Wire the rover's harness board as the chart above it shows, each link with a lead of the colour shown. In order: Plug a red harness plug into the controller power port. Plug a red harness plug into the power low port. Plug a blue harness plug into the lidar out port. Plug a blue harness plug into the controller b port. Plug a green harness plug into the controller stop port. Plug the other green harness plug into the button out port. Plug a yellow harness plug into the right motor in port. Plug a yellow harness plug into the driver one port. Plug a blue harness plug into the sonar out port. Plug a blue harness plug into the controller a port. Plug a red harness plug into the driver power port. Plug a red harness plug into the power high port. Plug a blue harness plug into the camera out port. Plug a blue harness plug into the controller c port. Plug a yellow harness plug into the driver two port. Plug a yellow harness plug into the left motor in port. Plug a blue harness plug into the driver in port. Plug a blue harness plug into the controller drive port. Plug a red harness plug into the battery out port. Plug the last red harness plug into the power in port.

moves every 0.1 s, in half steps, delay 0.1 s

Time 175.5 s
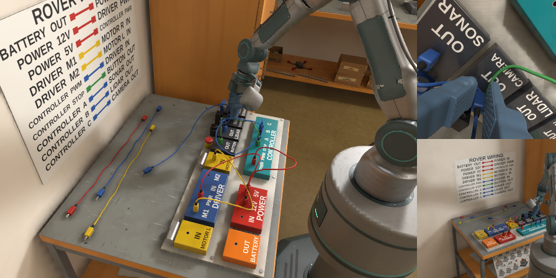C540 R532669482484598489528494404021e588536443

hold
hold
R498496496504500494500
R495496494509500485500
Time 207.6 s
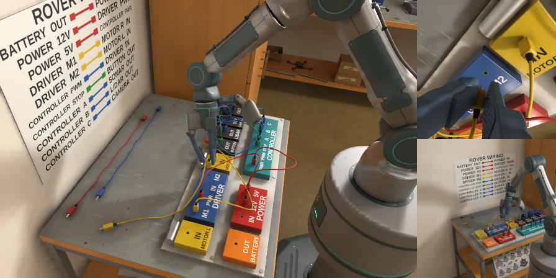C540 R511663413511590457598497519011e569539418

R502506499500500500500
R502498499
hold
hold
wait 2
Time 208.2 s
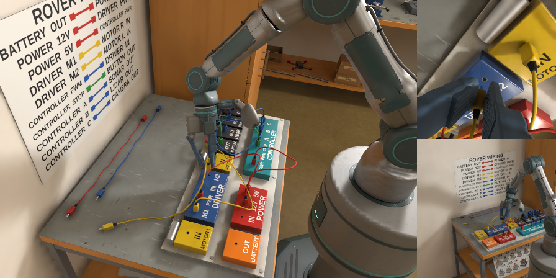C540 R510665413512590457598496519011e567541419

R501498497
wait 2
R500498500
hold
R502500499
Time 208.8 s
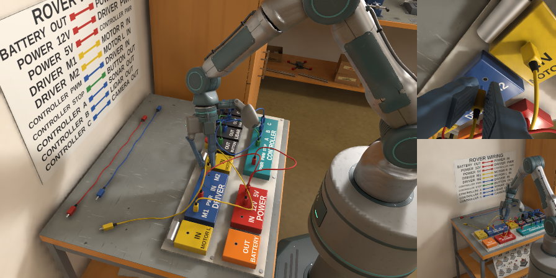C540 R510665413512590457598496519011e567541419

R504504500
R507506501
R506508504499502503500
R503508503
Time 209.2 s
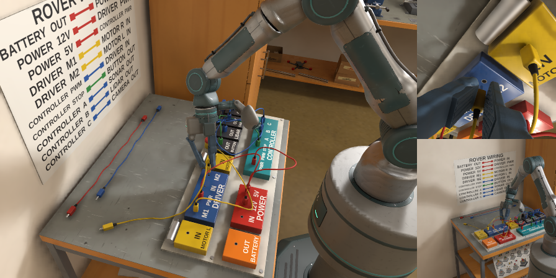C540 R511667413511590457598496519011e567541420

R503508501
R502508499
R502506499503500501500
R500506500510500502500
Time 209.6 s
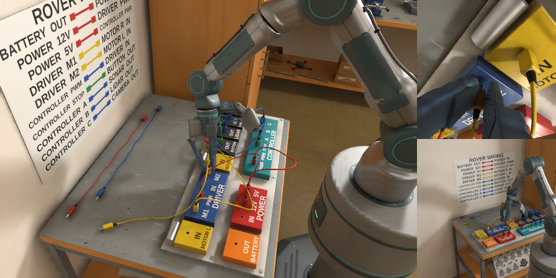C540 R511668413510589456598497518011e566542420

R501504502517500503500
R500504504521500504500
R500506504521498504500
R500506504524498505500
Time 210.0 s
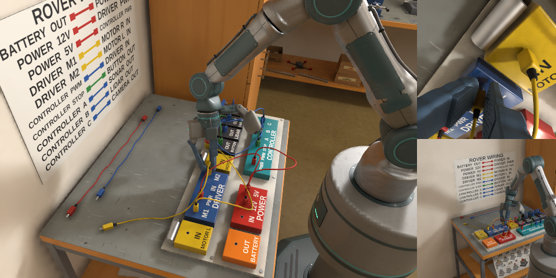C540 R511669413509593465598497518011e567540417

R500506504524500505500
R501506506524500505500
R501508506524500505500
R500510504
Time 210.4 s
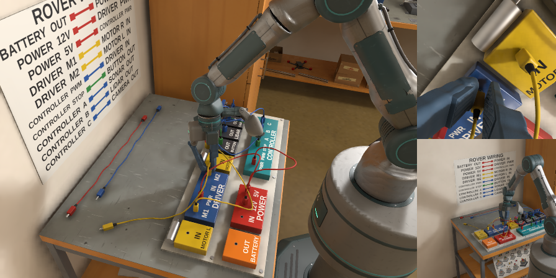C540 R511669414507598480598497518011e569537412

R501514502
R501518502
R501514502503500501500
hold
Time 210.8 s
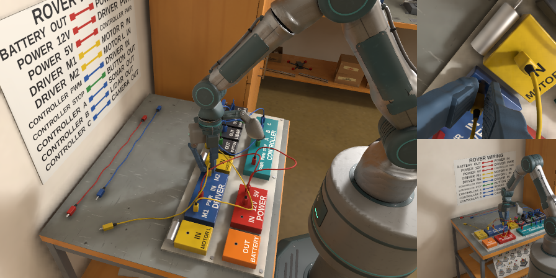C540 R511670415505599485598497518011e570537411

hold
R502506499
R502502499502500499510
R502500499502500499509
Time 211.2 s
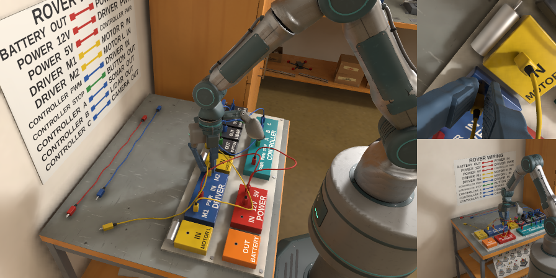C540 R511670415505599486598497519011e570537410

hold
hold
R502496499
R502490505
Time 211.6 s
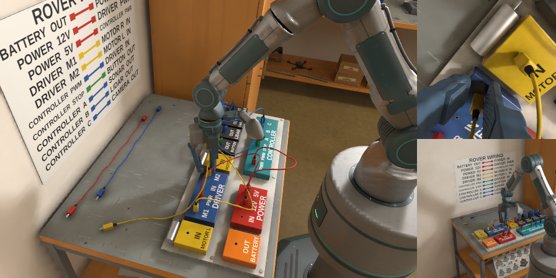C540 R511670415506599486598497519020e570536410

R503478512501502502506
R501458517499506507500
R496438521497514512500
R490414526489526520500
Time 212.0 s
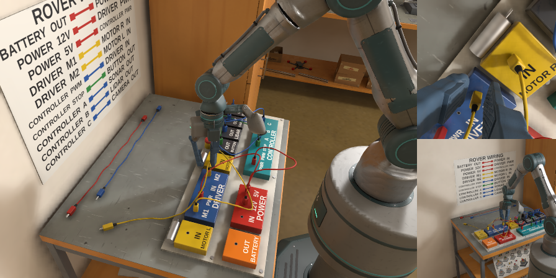C540 R511664417502599486599501516027e573534411

R484396527481538526500
R471388517475544533500
R454390501473542534500
R435408472468536532500
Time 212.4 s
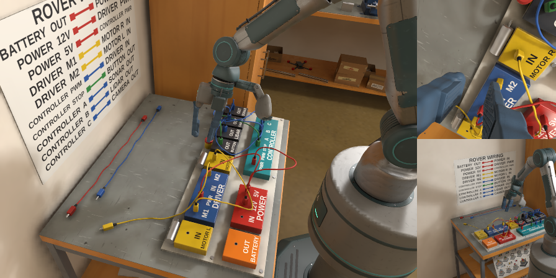C540 R506643422476594475597521486026e589524412

R416430445462532528500
R409462424460530522500
R412488410457528517500
R414502405457526512500
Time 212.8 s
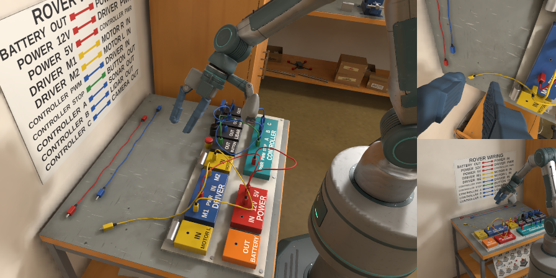C540 R488631410452579461585530457027e593523411

R416508406457526512500
R416512406458528510500
R417516408461528506500
R420528409465528505500
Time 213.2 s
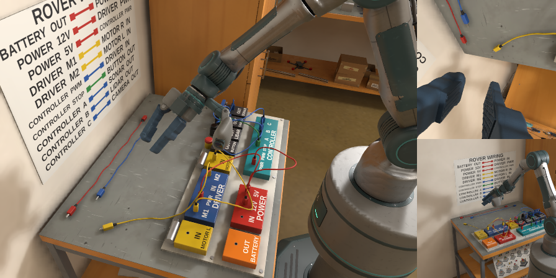C540 R467633388437560451570516430026e577531407

R424546413466528502500
R433574423470530496500
R446594437473530493500
R465608456478528490500
